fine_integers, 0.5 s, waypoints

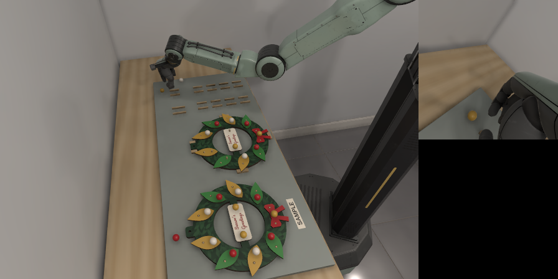R 819 -21 923, 1 -1 -100, 71 -70 1, 14, tips 22 33 129, 23 79 131, 8 52 89, -13 49 80. Base. Camera 309 901 1636, 23 -65 -72, -95 -30 -3
81871,-2148,92255,28873,12033,45,1364,2196,3302,12926,2313,7945,13074,834,5208,8901,-1336,4868,7954,0,0,0

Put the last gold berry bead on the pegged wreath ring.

82918,-2923,91354,28826,11944,126,1453,2281,3256,12998,2302,7897,13065,835,5202,8855,-1334,4889,7901,-74,0,1
